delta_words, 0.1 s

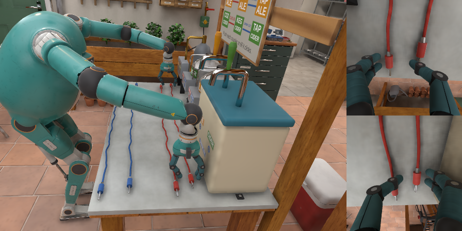R 81 574 600, 0 100 -6, 99 0 11, 47, tips 0 -11 146, 12 53 147, -12 53 147. L -1 574 1432, 0 100 5, -99 0 -11, 59, tips 0 19 145, 12 -57 146, -12 -57 146. Base. Camera 1359, 4 49 87, 100 -8 0

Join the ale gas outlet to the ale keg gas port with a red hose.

R down 5 close 1i500500500m500500500 L right 1 down 5 tipaway 0 open 1i500499500m500499500 B500500500
